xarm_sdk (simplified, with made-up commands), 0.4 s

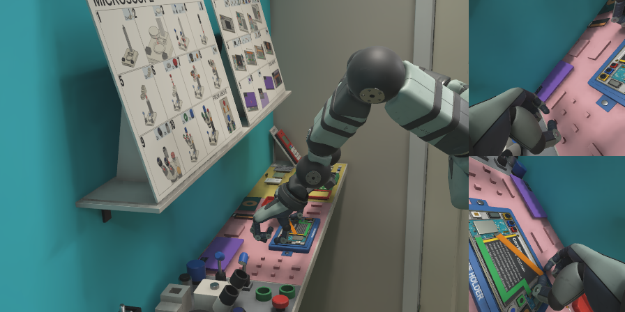R 512 -32 18, 3 2 -100, 96 29 4, 5, tips 15 27 90, 15 52 91, 5 36 62, -8 34 56. L 496 201 61, 0 0 -100, -100 -1 0, 6, tips 14 -26 91, 15 -53 92, 5 -37 62, -8 -34 55. Base. Camera 210 1266 591, 31 -91 -28, -95 -31 -5
right.set_servo_cartesian([511.7, -31.7, 17.9, 177.9, -0.3, 107.1])
right.set_gripper_position(51)
right.move_thumb(14.8, 26.7, 90.1)
right.move_index(15.0, 51.8, 91.4)
right.move_middle(5.3, 36.3, 62.3)
right.move_ring(-8.1, 34.0, 55.5)
left.set_servo_cartesian([496.1, 200.9, 60.5, 179.9, 0.2, -89.5])
left.set_gripper_position(65)
left.move_thumb(14.2, -26.1, 90.9)
left.move_index(15.1, -52.8, 92.0)
left.move_middle(5.0, -36.8, 62.3)
left.move_ring(-8.0, -33.7, 55.3)
base.move(0.0, 0.0, 0.0)

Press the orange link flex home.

right.set_servo_cartesian([512.0, -32.1, 12.4, 177.9, -0.4, 107.1])
right.set_gripper_position(50)
right.move_thumb(15.0, 26.4, 90.1)
right.move_index(14.9, 52.0, 91.5)
right.move_middle(5.3, 36.4, 62.4)
right.move_ring(-8.1, 34.2, 55.7)
left.set_servo_cartesian([496.1, 201.0, 60.5, 179.9, 0.2, -89.5])
left.move_thumb(14.3, -26.8, 90.4)
left.move_index(15.0, -52.8, 92.0)
left.move_middle(4.7, -36.8, 62.0)
left.move_ring(-8.1, -34.0, 54.8)
base.move(0.0, -0.2, 0.0)
